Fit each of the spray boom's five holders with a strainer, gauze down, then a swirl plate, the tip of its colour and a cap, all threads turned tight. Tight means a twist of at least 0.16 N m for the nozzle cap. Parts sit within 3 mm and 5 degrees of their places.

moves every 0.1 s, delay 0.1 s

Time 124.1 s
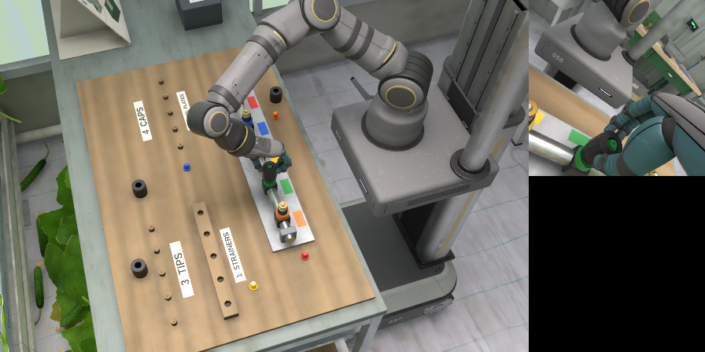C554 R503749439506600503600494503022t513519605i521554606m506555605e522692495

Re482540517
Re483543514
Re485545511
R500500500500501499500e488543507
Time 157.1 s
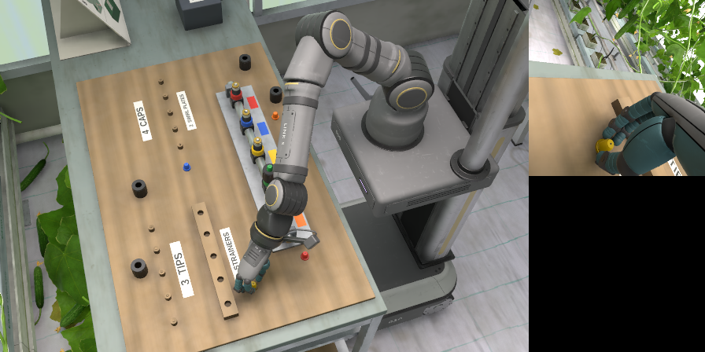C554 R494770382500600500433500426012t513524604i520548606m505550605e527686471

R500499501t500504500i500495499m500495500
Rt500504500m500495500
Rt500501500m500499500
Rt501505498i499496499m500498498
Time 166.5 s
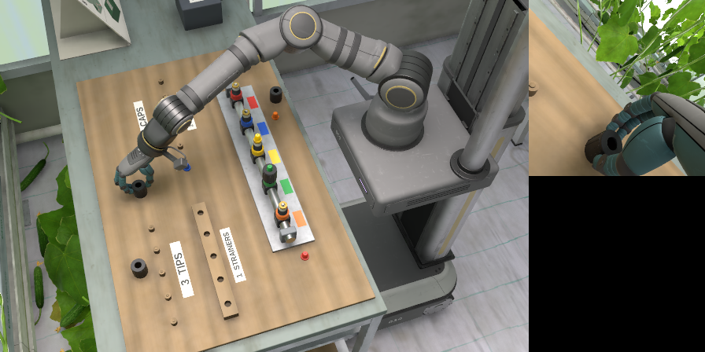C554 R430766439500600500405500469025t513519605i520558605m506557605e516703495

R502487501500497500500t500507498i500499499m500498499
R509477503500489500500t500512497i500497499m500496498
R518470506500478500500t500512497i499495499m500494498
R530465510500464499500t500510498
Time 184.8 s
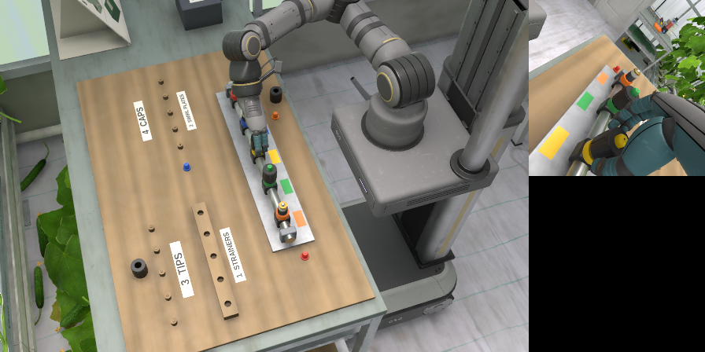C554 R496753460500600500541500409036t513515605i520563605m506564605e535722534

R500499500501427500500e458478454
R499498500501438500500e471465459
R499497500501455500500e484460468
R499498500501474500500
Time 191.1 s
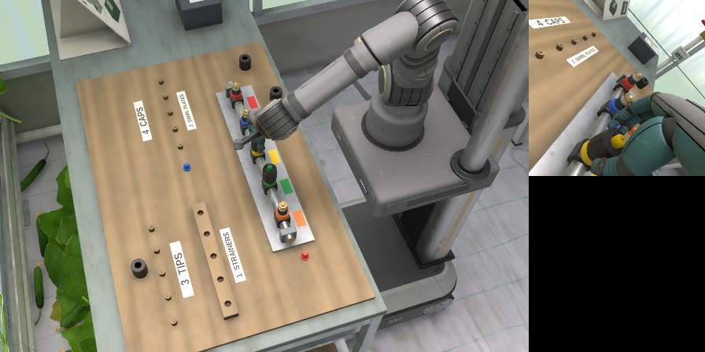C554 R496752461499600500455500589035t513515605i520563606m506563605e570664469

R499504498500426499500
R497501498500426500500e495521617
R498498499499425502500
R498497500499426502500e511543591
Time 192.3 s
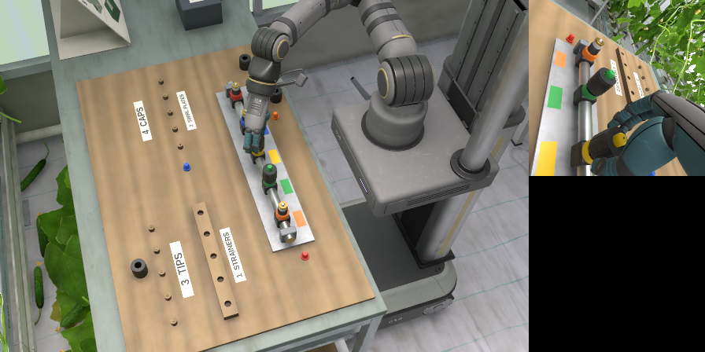C554 R496753460500600500486500401035t513515605i520563606m506563605e550716543

R500500500500422500500
R500500500501422500500e439515459
R500500500501422501500e446498454
R500500500501427501500e458479455
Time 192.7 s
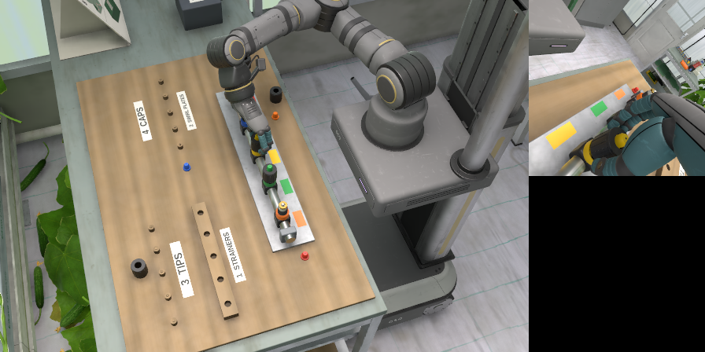C554 R496753460500600499569500427035t513515605i520563606m506563605e531723531

R499499500501438501500e471463459
R499497500501455501500e483464469
R499498500500474500500
hold
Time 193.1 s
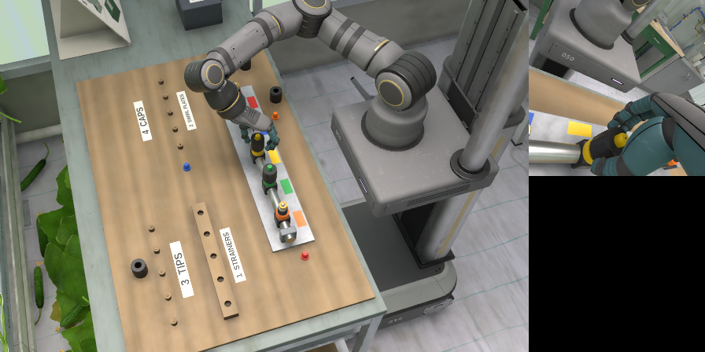C554 R496753460500600500598500479035t513515605i520563606m506563605e523713519

R500499500500497500500
hold
hold
Rt500503500i500497500m500498500e502495500
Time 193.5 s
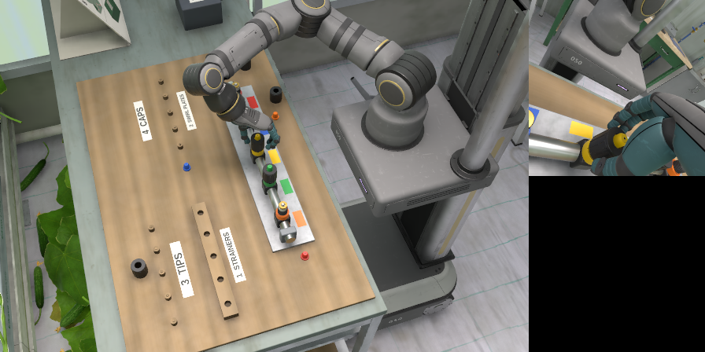C554 R496753460500600500598500481035t513515605i520563606m506563605e523712519

R500500500500502500500t500506500i500494500m500495500
R500500500500506500500i500494500e506487502
R499500501500512500500t500506500i500494500m500495500
R500500501500524500500t500500499i500494500m500495500
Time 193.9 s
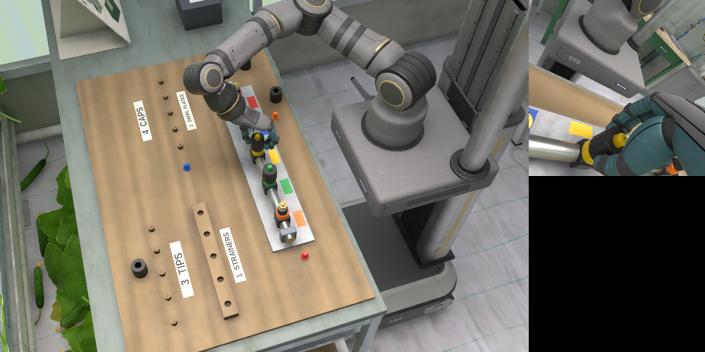C554 R496753460500600500596500473025t512519605i520557606m506558605e524709519

R500500500500537501500i500499499m500495500
R500500500500553501500t501503499i500497499m500499500
R499500500500564501500t502514497i499494498m500497498
R499500500499572500500t503523494i498489497m499493496
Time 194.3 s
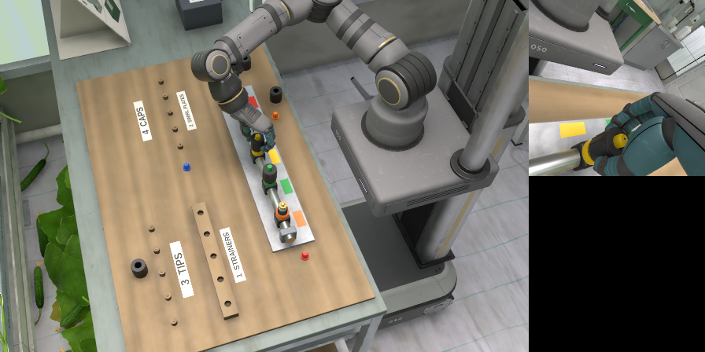C554 R496753460499600501565502424024t511520604i520556605m506556605e534705528

R499499500499575500500t504528491i498486496m499489495e562473529
R499499500498576500500
R499499500498576501500
R500498500498576501500i498486495
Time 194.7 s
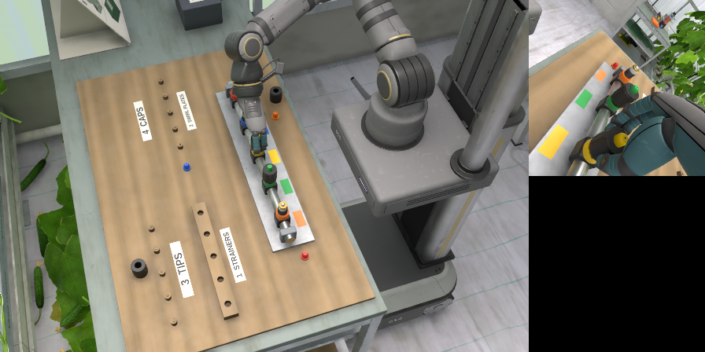C554 R496753460499600501494501400022t511521604i521556606m505556605e554694535

R500498500499575501500t505526491
R499498499499569500500
R499499499499563500500e545441414
R499499499499556500500e534460418
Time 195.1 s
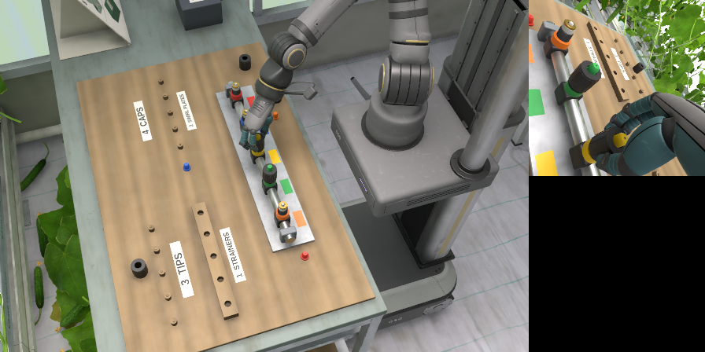C554 R496753460499600502423500436022t511521604i521556605m505556605e574670515

R500500499499550500500e524476432
R500501499499544500500t506524492i497486496
R500500499499541500500t505520494i497488497m500491497
R500500500499546500500t506522493i497487496m500490496
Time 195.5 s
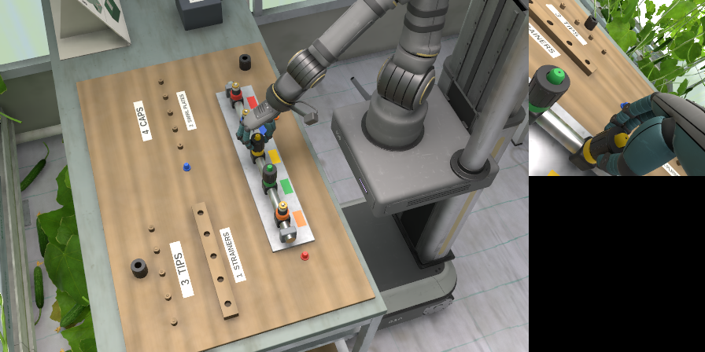C554 R496753460500600501401500485022t511522604i521556606m505557605e580664496

R499500500499558501500t506524491i497485495m500489495e477496483
R499500500500565501500t507525491m499487495e470496471
R499499500501565502500
R500499501501559501500t510525491
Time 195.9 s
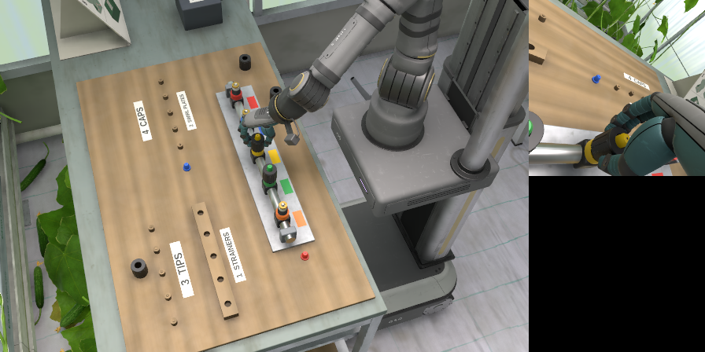C554 R496754460500600500413500549021t507522604i520555605m506557605e572663488

R500499502501554500500e486503441
R501499502500546500500
R500500501500500500500t514525491
hold
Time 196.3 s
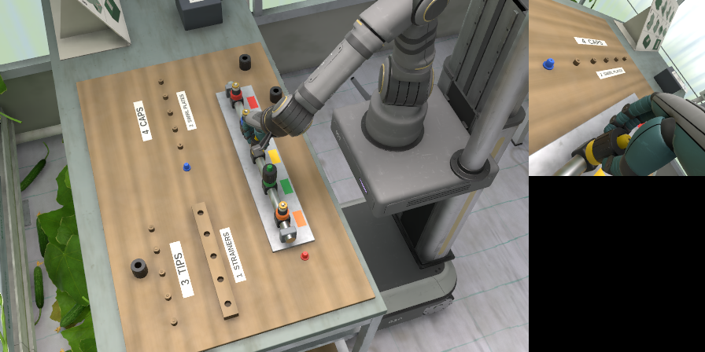C554 R495754460500600501446499584019t503523603i521553605m506557605e568664473

Rt519525491m499486494
hold
hold
Rt513525491m499488495
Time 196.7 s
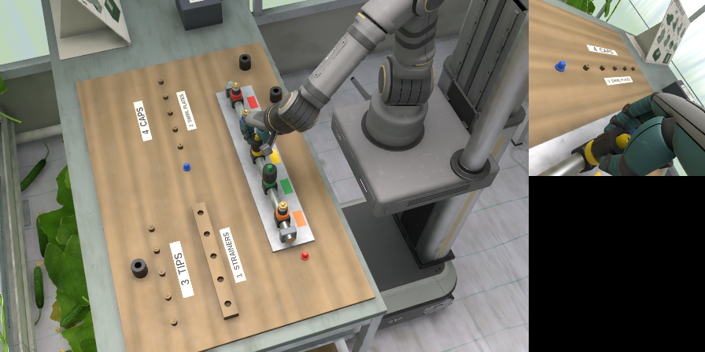C554 R495754460500600501432499573021t508522604i521554605m505557605e569663479

Rt507512497i498494498m500494498
R500500501500500500500t500499500i500499500m501500500
R500500501500498500500i500501500m500501500
R500500501500495500500t501499500i500502500m500501500
R500500501500488500500t501498500i500502500m500502500
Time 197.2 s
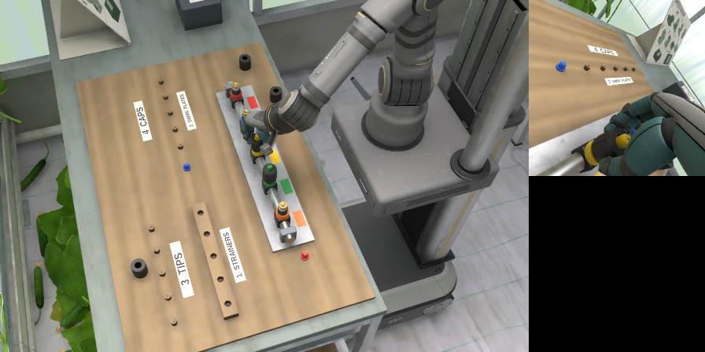C554 R495754460500600501430499572025t507520604i521556605m505559605e569663481

R500499501500479500500t501497500i500503500m500503500
R499496501500466500500t503494500i499507500m500506500
R499493500499455500500t504497501m500504500e506510568
R499489500499447500500i499504500m500501500e510519577
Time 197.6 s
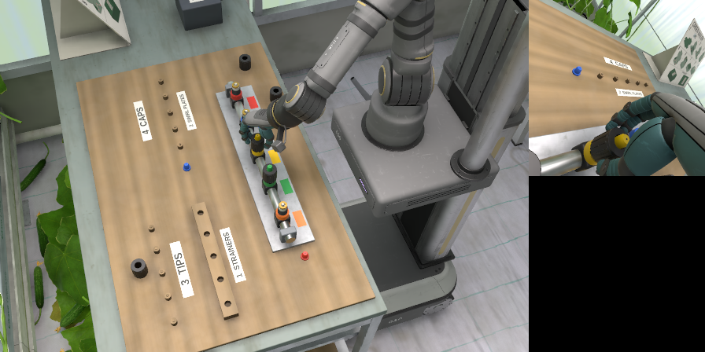C554 R495753460500600500411500545034t509515604i521562606m505563605e569664496

R500485500500445500500t503500500e512528578
R500481500500448501500t502501500e510535574
R499479501500454501500e505539564
R498479501500469500500
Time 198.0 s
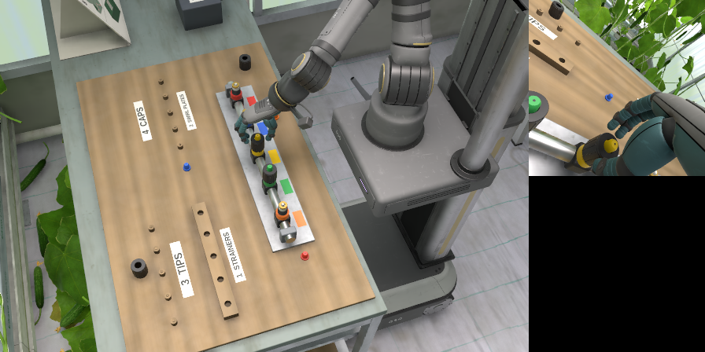C554 R496747460499600500401499486034t512516605i520563606m505563605e572674521

R496480500
R489482499
R480485498
R465492498500501500500
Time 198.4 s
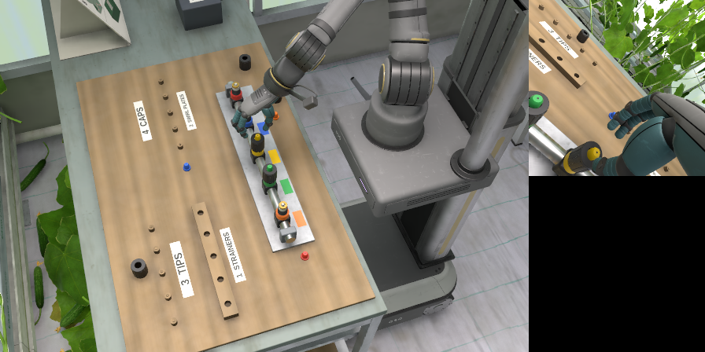C554 R493741460500600500404500473034t512516605i520563606m505563605e570678526

R452502497500502500500
R443514497500502500500
R439524496500503500500
R440533497500503500500e447505475
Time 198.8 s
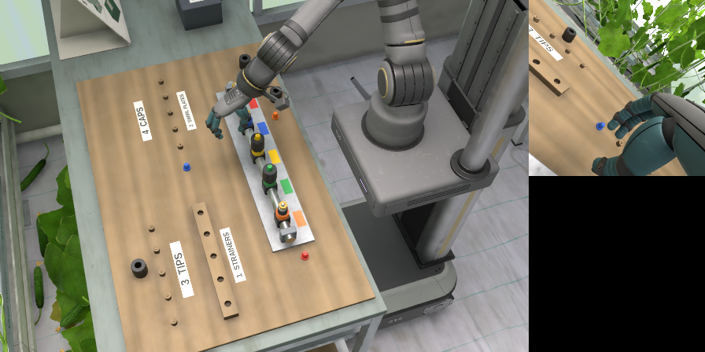C554 R476744459501600500403501474034t512516605i520563606m505563605e557675517

R444540497500503501500e445515481
R452545497500502501500
R461546497500502501500
R473539498
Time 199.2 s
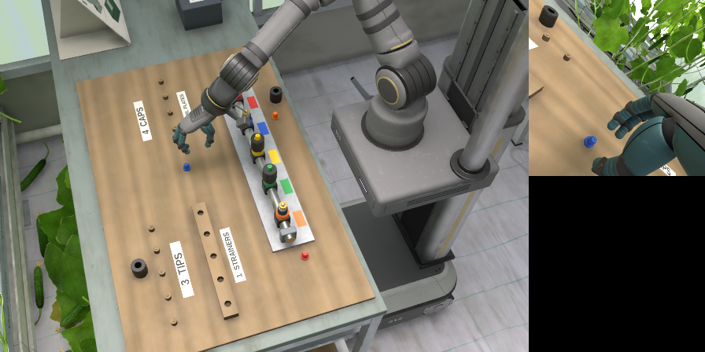C554 R459758457501600500403501477034t512516605i520563606m505563605e540681512

R483528499
R492516500
hold
hold
